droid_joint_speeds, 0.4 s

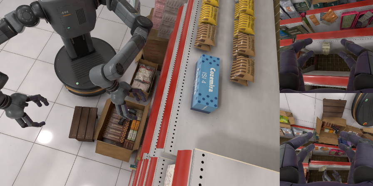R joints 45 80 -23 113 104 -94 -119, 582 -381 813, 17 34 -92, -88 48 2, 79, tips 22 -49 176, 22 49 175, -22 50 175, -22 -49 176. L joints 89 14 -66 69 -143 105 164, 793 50 851, 54 38 -75, -57 82 1, 84, tips 22 52 176, 22 -51 176, -22 -51 176, -22 52 176. Torso joints 327. Camera 1028 -144 1715, -31 27 -91, 50 86 8

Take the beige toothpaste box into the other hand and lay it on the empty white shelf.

done
